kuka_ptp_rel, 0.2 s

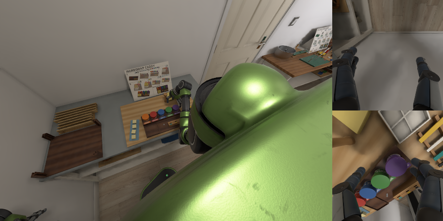R joints 46 14 93 36 -91 117, 465 -527 103, -2 0 -100, -92 -40 2, 102, tips 0 -60 146, 12 59 147, -12 59 147. L joints 35 10 96 -39 -111 -75, 407 530 84, 11 8 -99, -86 50 -6, 126, tips 0 75 145, 12 -74 147, -12 -74 147. Torso joints 676. Base. Head -45 55. Camera 84 -50 871, 40 -40 -82, -70 -71 0

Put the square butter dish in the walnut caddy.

R: PTP_REL {A1 3.78, A2 7.77, A3 -12.76, A4 1.69, A5 -5.84, A6 -15.19}
R: GRIP(102.8)
